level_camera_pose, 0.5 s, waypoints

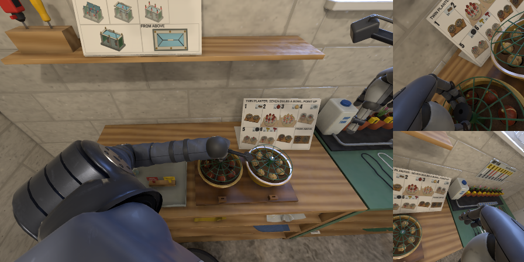R 364 237 269, 0 100 0, 68 0 73, 96, tips 15 -12 123, 21 106 124, 4 106 125, -13 107 122, -28 104 102. L 113 594 393, 0 100 1, -35 1 -94, 25, tips 15 -26 124, 24 -67 125, 7 -65 125, -10 -42 56, -22 -42 51. Base. Head 43 47. Camera 775, 0 74 68, 100 0 0
R591559317500600500568500573096t500500500i500500500m500500500r500500500l500500500 L528648348500600501465501406025t500500500i500500500m500500500r500500500l500500500 B500500500 E500500

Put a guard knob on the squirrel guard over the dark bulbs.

L528650349501600501465501406010t501488497i499507498m500505498l501500500
